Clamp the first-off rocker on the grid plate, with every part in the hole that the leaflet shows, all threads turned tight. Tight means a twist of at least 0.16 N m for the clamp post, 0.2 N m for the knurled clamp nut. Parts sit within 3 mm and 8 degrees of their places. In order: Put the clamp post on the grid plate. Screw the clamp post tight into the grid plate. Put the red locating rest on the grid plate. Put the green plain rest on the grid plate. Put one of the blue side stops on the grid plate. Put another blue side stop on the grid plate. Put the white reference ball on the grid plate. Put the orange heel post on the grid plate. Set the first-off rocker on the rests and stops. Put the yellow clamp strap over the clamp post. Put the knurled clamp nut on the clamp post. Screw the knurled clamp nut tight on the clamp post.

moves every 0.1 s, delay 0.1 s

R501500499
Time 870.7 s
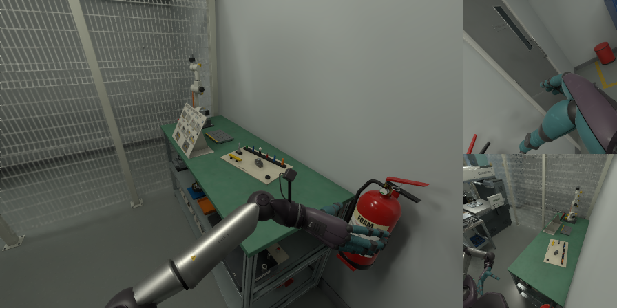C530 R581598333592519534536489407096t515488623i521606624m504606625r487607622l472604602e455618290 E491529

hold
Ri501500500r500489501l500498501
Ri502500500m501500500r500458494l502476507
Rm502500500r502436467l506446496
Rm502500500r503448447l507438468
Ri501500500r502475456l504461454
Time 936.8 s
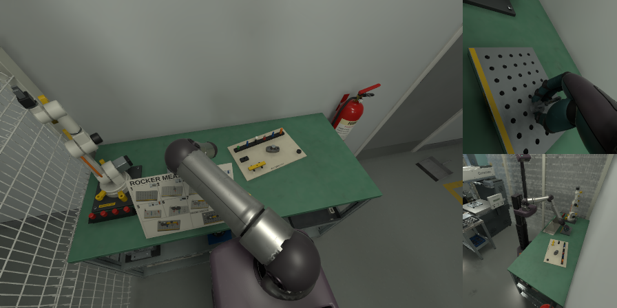C554 R452726395499600500427499569011t507540622i526563625m507568625r490542557l479540552e471608321 E489553

R503499498500518500500t517530485i495485495m499480492r500501499
Rt518533481i495483494m498478490r499501499l500501499
R504499499t519535480i495483493m498476489
R504499500500501499500t520535480i495483493l500501500
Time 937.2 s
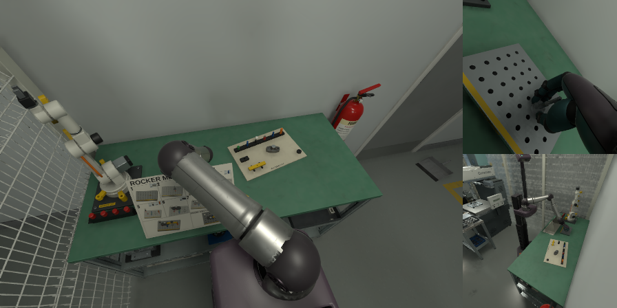C554 R452726394499600500438499579010t507540622i526562625m505568626r490543556l478541551e469607319 E489553

hold
Rt521535480i495482493
hold
Rt516528486i496486495m499481492
Rt506510497i498495499m500493498
Rt500499500i500501500m500501500
Rt500497500i500503500m500503500
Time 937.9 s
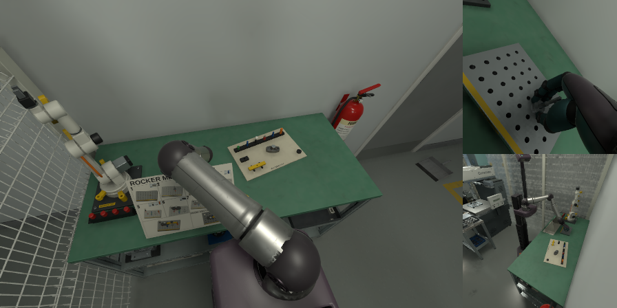C554 R452726394499600500438499578011t506540622i526563625m506569626r489543556l478542551e469606319 E489553

Rt501495500i500505500m500504500
Rt505484501i500509500m500507499r500498504l501498503
Rt506486502i497510500r500499504l500499503
Rt506490502i496507500m500501500r500498507l501498505
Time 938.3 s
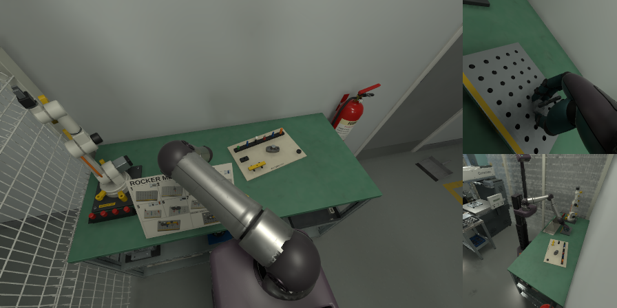C554 R453726394500600500439500579028t509530623i527571625m506575625r490542558l478541552e469606319 E489553

R500499499t504497501i497502500m500495500l500499503
Ri499496500m500493500r500500504l500500502
R499499499r500500502l500500502
R499499500t501500500m500498500r500500502
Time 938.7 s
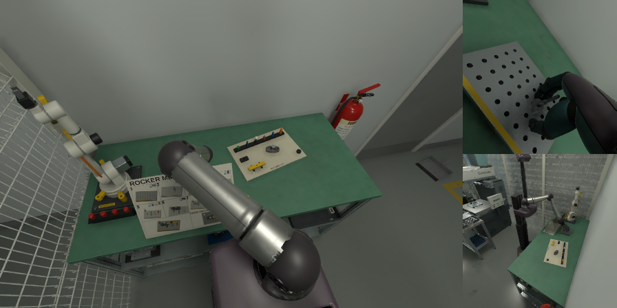C554 R452726394500600500439500579033t514524624i524573625m506571625r490541563l478540556e469606319 E489553

hold
R500499501r500500502l501500501
R500499501l501500501
R499499501l501500501
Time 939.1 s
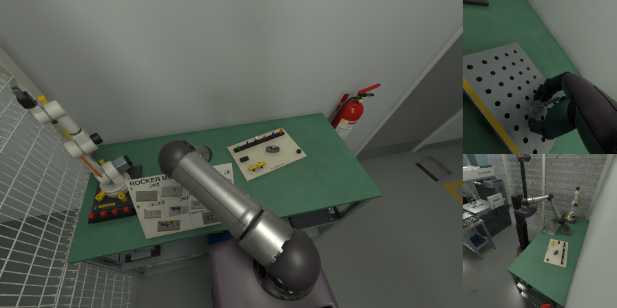C554 R452726395500600500439500579032t515524624i524571625m506570625r490540566l478540558e469606319 E489553

R499499501
Rl500499501
hold
hold
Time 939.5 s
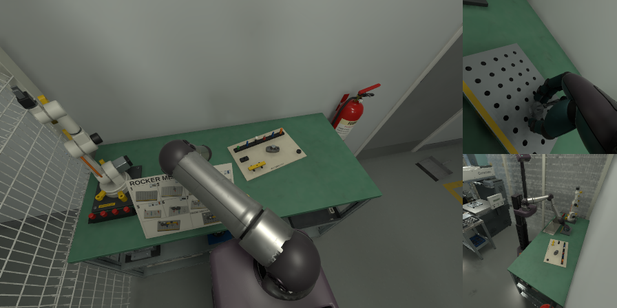C554 R451726395500600500439500579032t515524624i524571625m506570625r490540566l478539559e470607319 E489553

R501493499
R501485499e499490496
R501476499
R501471499
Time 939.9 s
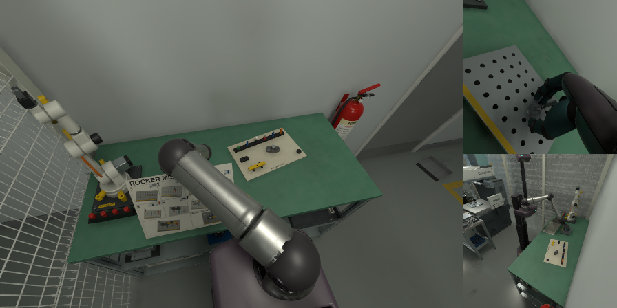C554 R451722395500600500439500579032t515524624i524571625m506570625r490540566l478539560e469603318 E489553

R502473499
R502478499
R502487499
hold
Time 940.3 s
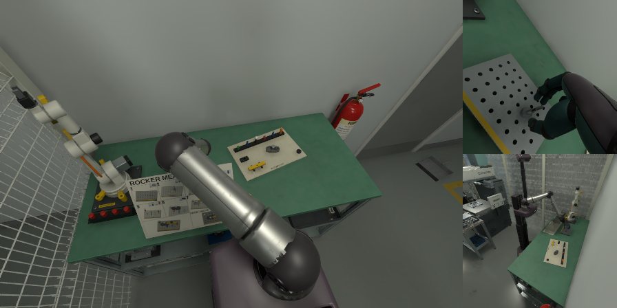C554 R451714395500600500439499579032t515524624i524571625m506570625r490540566l478539560e470596317 E489553

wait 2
Rt500498500i500501500m500499500
Rt500491501i499510502m499492496
Rt500479502i496523502m499481479
Rt500470500i494527500m499475460
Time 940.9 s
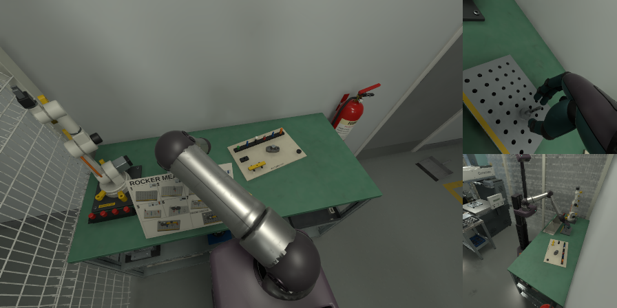C554 R451714395500600500439500579037t515519625i523577627m506566623r490540566l478539560e471596317 E489553

Rt501473497i493524496m500483458
Ri498514497m500493473
Rt500492498i497506498m501498490
Rm501500495
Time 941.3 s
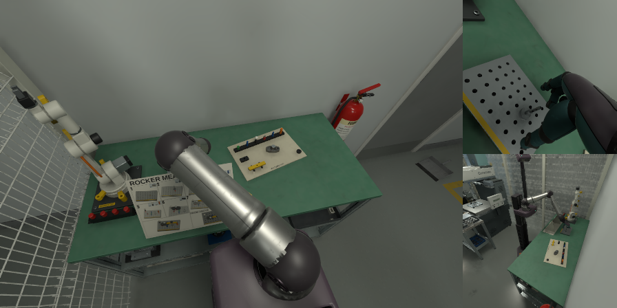C554 R451714395500600500439500579069t515489623i517604625m505544578r490540566l478539560e471596317 E489553

hold
hold
R511499500500501500500t500511502i500495502
R523499502499502501500t500512502i500489502
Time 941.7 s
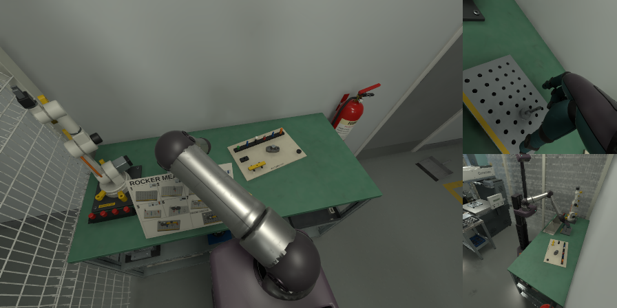C554 R451714395500600500439500579072t515488623i515605624m506544574r490540566l478539560e471596317 E489553

R539499504498507502500t500515501i500488501e508499509
R548499505497512504500t500511500i500488500
R552499506497517506500t500509500i500490500
R551499506497520507500t500511500i500488500
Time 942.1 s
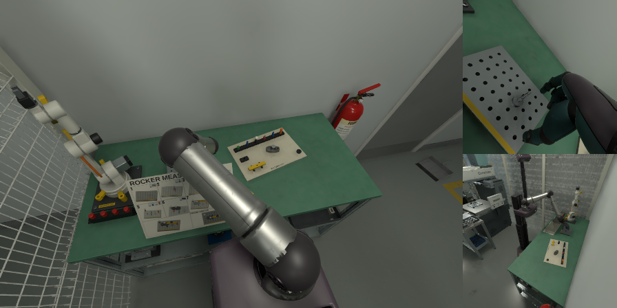C554 R464714397497600498446500584047t515505625i515590625m506544574r490540566l478539560e474595321 E489553

R550499507497521507500t500512500i500488500e515498514
R549499507497521507500i500489500
R549499508498521507500t500509500
R549499509498521508500t500502500i500495500
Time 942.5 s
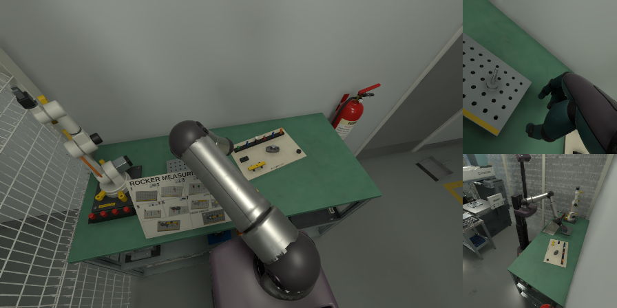C554 R481714400487599496469500595028t515517625i515576626m506544574r490540566l478539560e480594326 E489553

R549500509499520508500t500502500i500496500e520500516
R549500510499520508500i500498500e520503516
R548500511499520508500t501510498i501490498m500500499r500500499l501501499e519504515
R547500512500521508500t500502500i500498500m500499500r501500500l501500500e521504516
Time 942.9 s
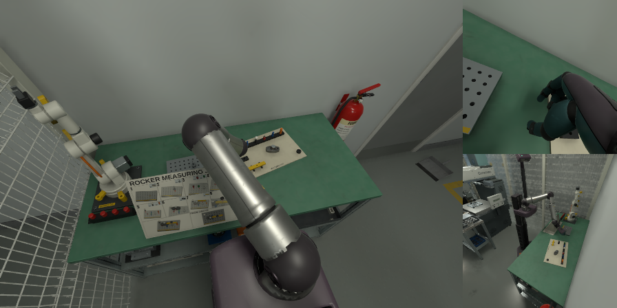C554 R497714403477597499493500600023t515520625i515572626m506544574r490540566l478539560e487595332 E489553

R547500513501521507500t500501500i500501500e523504516
R547500514501521507500i499504501m500500501e523504515
R546499516501521508500e524506515
R545499518502521508500r499500500
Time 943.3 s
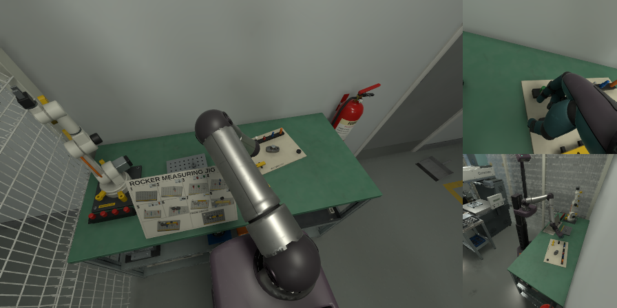C554 R512714409469595506519500598020t515522625i515571626m506543574r491540566l479539560e495596337 E489553

R544500519503521507500
R543500520503520507500
R542500522504520507500
R541500524504521507500
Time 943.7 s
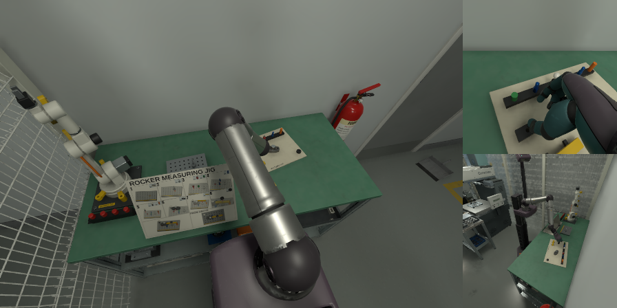C554 R527714416463591517542500591020t515522625i515571626m507543575r490540566l479539560e504598342 E489553

R539500525504521506500e516513509
R538500526505521506500
R538500527505521506500
R539501528506520506500
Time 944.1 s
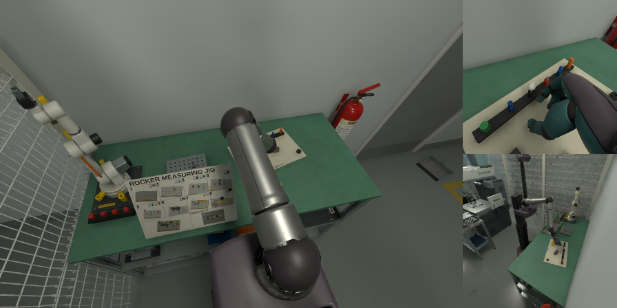C554 R540714426462587531564500577020t515522625i515571626m507543575r490540566l479539560e510603345 E489553

R539503530505517504500
R538505532504513503500
R529508528
R519509521501504501500
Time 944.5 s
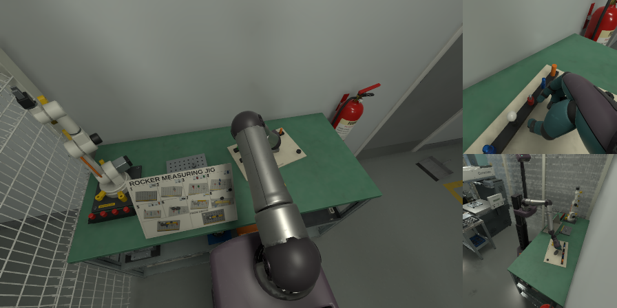C554 R554716438465583543577500563020t515522625i515571626m507543575r490540566l479539560e520609349 E489553

R509506511
hold
hold
hold
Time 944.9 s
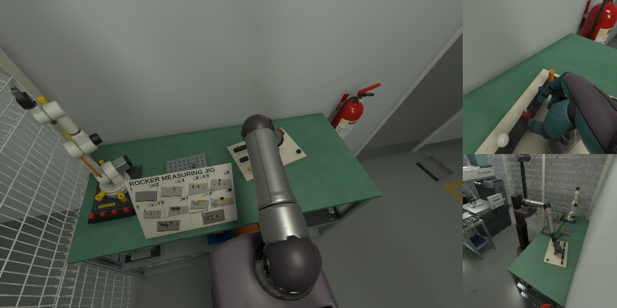C554 R557718442465583544579501562020t515522625i515571626m507543575r490540566l479539560e523612349 E489553

hold
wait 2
R499499499
hold
hold
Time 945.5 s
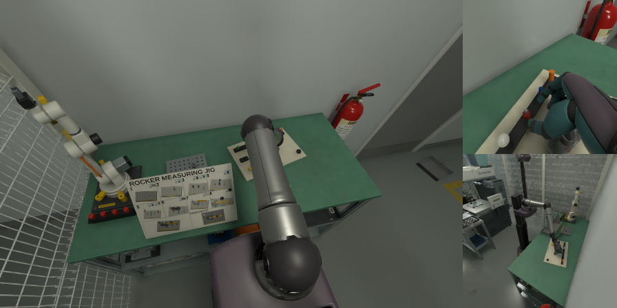C554 R557718442465583544579500562020t515522625i515571626m507543575r490540566l479539560e523612349 E489553

hold
R498505502t500501500i500499500
R495511505t500506499i500494499m500500499r500500499
R493516507501500499500t500503500i500497500r501500500
R493517507t500505499i500495499r500500499
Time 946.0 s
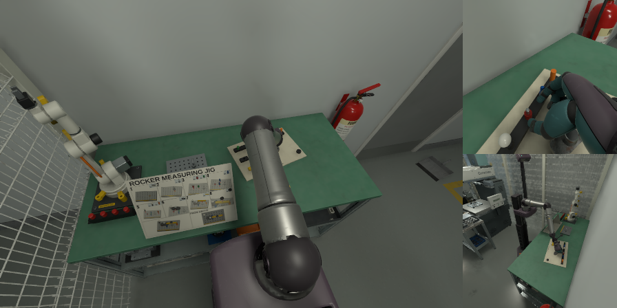C554 R556720443465583544579501562016t515525624i515568625m507543574r490540566l479539560e522616350 E489553

R494514506t500503500i500496500r500500501
R496510504t500503500i500495500m500500501r499500500
R498505502t500503500
Rt499503500i500496500
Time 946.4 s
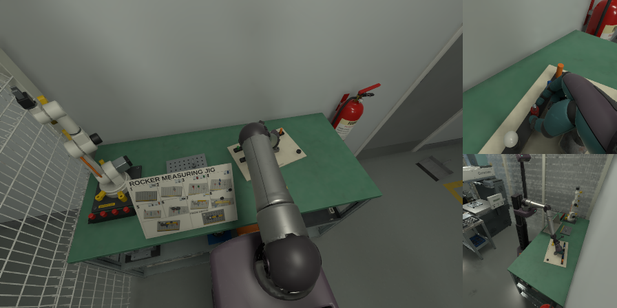C554 R554725445466583544579499562010t515529624i515564625m507543574r490540566l479539560e521621350 E489553

Rt499503500i500495500
Rt500503500r501500500
Rt500503500i500495500
Rt500501500i500497499
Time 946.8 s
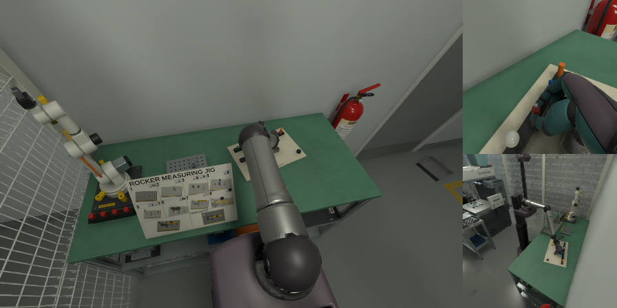C554 R553726446466583545579499562005t515531624i515560626m507543575r490540566l479539560e521621350 E489553

Rt501506498i501493497m500500498r500500498l500501499
Rt501511497i502489496m500500497r500500497l500500497
Rt502513496i502489496l501500497
R500498499i502489496m500500497r500500497l501500497
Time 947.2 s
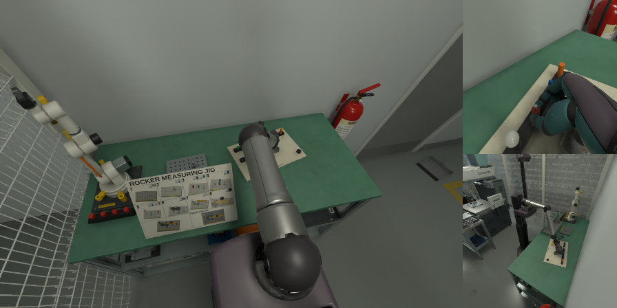C554 R553726446466583544579499562004t515532624i516558625m507544572r490540564l479539558e521621350 E489553

R500494499m500500497r500500497l501501497
R500488499m500500497
R500479499m500500497r500500497l500500498
R498472499500499500500m500500497l500500498e502473499
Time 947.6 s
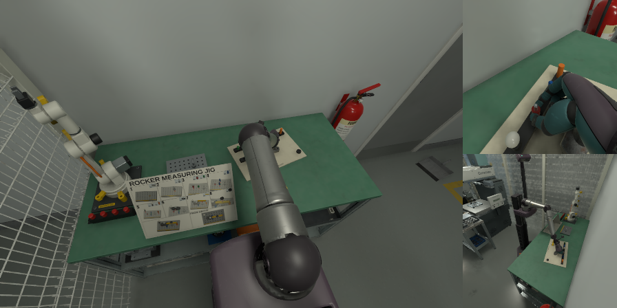C554 R553723446466583545579499562003t515532624i516558625m507544569r491540561l479540554e521618349 E489553

R486466497500496500500m500500497r499500497l500500498e495467497
R470466495500491500500e491465495
R455473493500485500500m500500497r500501498l500501499e489469494
R447483491500481500500
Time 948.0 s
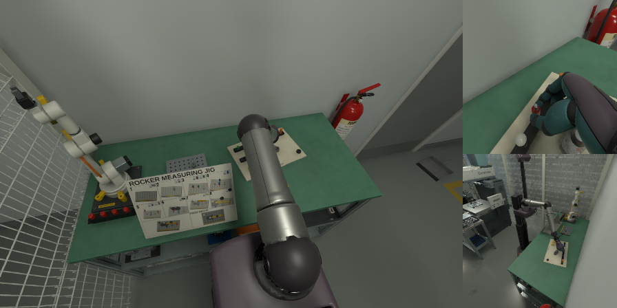C554 R547712445463583542575499567003t515533624i516558625m507544566r490540558l479540552e518607348 E489553

R444492490500478500500
R443495491500477500500m500501498r499501499l500501499
R443497491500477501500e501491498
R443498491500477501500e500495499
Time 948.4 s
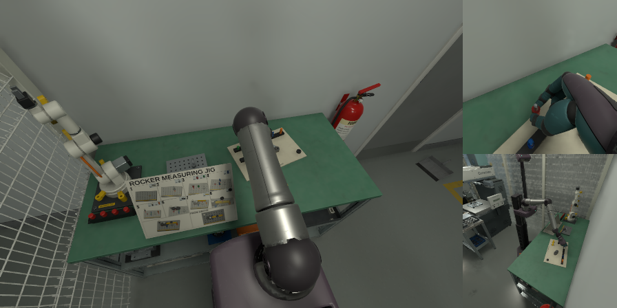C554 R527709441454583532555499583004t515533624i516558625m507544563r490541557l478541551e517601347 E489553

R443499489499477500500r500502499e499496499
R443499489500477500500e498498499
R444499487500477500500e496500499
R444499485500477501500e494502499
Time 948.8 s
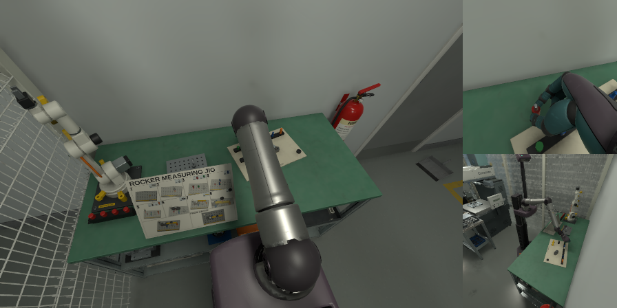C554 R507709437447583518530499595004t515533624i516558625m507545563r490543556l478541551e515600346 E489553

R445499483500477501500
R445499481500477500500
R447500478500477500500
R447499477500477500500
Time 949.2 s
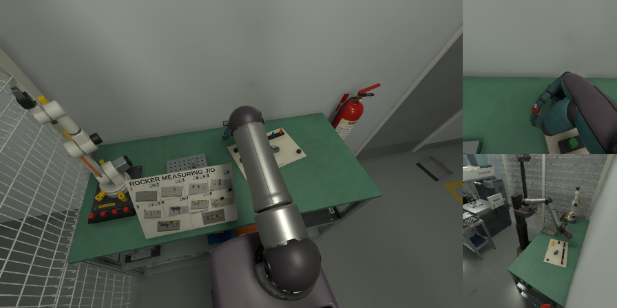C554 R487709431444583502503499600004t515533624i516558625m507545563r490543556l478541551e512601345 E489553

R448499475500477500500
R449499473500477500500
R449499471500477500500
R451500469500477500500
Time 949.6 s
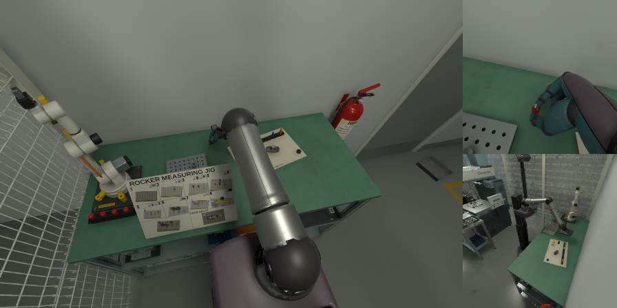C554 R469709422446583487476499597004t515533624i516558625m507545563r490543556l478541551e506602344 E489553

R452500467500477501500
R452499466500477501500
R453499465500477500500
R453499465500477500500
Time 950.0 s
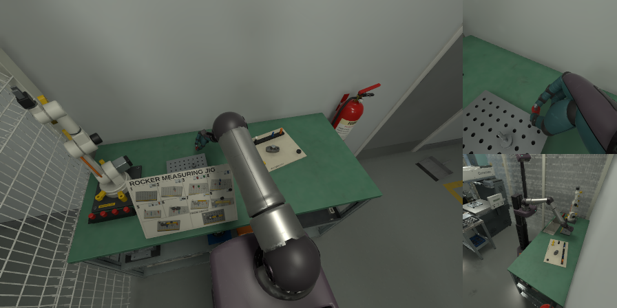C554 R452710410452583473450499586004t515533624i516558625m507545563r490543556l478541551e499604342 E489553

R453502464499478500500
R453506464499479501500
R456515466500483501500
R462523470500488500500
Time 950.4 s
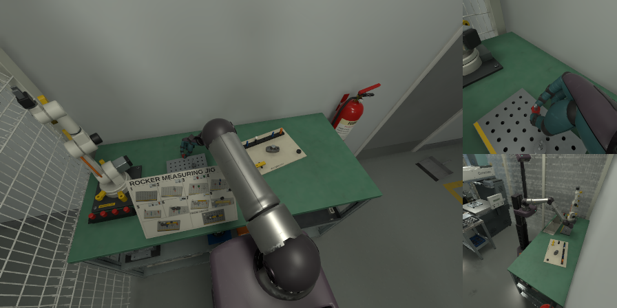C554 R435711397461583461429499570004t515533624i516558625m507545563r490543556l478541551e492609338 E489553

R474526479
R486523488
R496515495
R500507498500500501500
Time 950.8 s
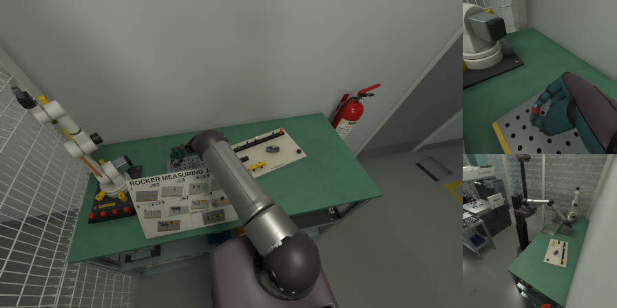C554 R427720391464583458423500564004t515533624i516558625m507545563r490543556l478541551e489617337 E489553

hold
R501499499
hold
hold
hold
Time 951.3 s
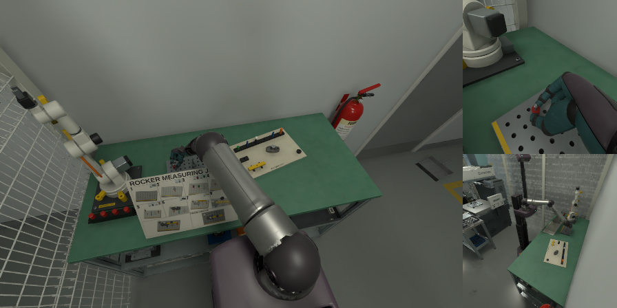C554 R427721390464583458423499564004t515533624i516558625m507545563r490543556l478541551e489618337 E489553

hold
R502498499
hold
hold
R502499499
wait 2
R502502499
R503505498
